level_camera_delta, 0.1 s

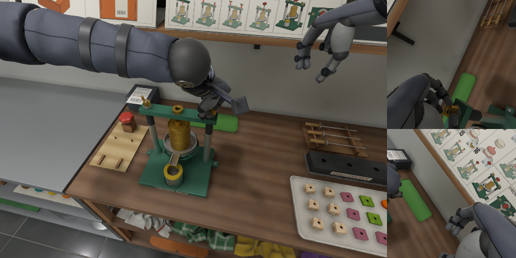R 241 190 346, 0 100 0, -23 0 97, 37, tips 15 21 125, 24 73 125, 6 72 125, -10 40 66, -21 39 60. L 44 333 372, -14 98 16, -67 2 -74, 5, tips 17 -32 107, 18 -60 108, 7 -44 66, -10 -42 59, -21 -40 54. Base. Camera 571, 0 73 69, 100 0 0

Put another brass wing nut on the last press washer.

R500500500500500500499t500500500i500500500m500500500r500500500l500500500 L499502500500500500500t501501500m500500500r500500500l501500499 B500500500
